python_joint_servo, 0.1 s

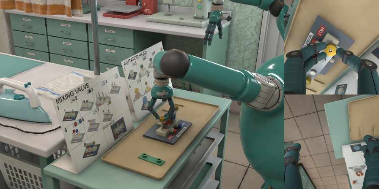R joints -38 147 70 78 127 -99 -57, 453 -273 324, 0 0 -100, 0 100 0, 126, tips 0 -75 146, 12 74 147, -12 74 147. L joints 119 79 -109 117 -72 70 93, 409 256 107, -2 -2 -100, 77 63 -2, 19, tips 0 18 143, 12 -18 145, -12 -18 145. Torso joints 472. Base. Camera -342 1385 798, 55 -73 -40, -80 -61 0
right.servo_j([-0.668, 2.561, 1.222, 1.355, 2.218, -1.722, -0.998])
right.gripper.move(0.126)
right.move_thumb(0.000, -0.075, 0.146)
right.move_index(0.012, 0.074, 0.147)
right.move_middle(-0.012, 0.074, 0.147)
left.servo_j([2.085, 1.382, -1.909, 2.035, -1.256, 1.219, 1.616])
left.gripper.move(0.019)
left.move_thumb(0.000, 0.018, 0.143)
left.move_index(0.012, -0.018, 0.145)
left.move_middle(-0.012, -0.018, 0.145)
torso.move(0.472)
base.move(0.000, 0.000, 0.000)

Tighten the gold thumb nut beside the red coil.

right.servo_j([-0.671, 2.563, 1.221, 1.353, 2.219, -1.721, -0.999])
left.servo_j([2.081, 1.380, -1.910, 2.033, -1.256, 1.216, 1.614])
left.gripper.move(0.032)
left.move_thumb(0.000, 0.026, 0.146)
left.move_index(0.012, -0.023, 0.146)
left.move_middle(-0.012, -0.023, 0.146)
